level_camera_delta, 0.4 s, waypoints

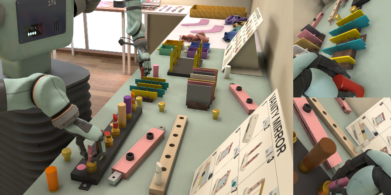R -130 452 592, -3 100 1, 99 3 -15, 8, tips 12 26 104, 20 47 105, 5 45 104. L -5 473 1250, 0 100 0, -52 0 85, 19, tips 13 -24 105, 20 -55 105, 5 -55 105. Base. Camera 513, 1 43 90, 100 -1 0

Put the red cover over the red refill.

R500500500500500501503t500498500i500502501m500502500 L517468477500500500485t501488497i499507498m500505498 B500500500
